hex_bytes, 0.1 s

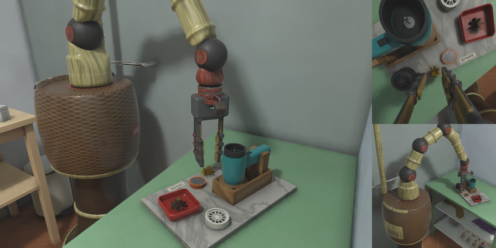R 59 360 669, 0 100 0, -97 0 -26, 40. Camera 432, -1 36 93, 100 2 0

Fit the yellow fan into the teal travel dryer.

800800800800800800B2D
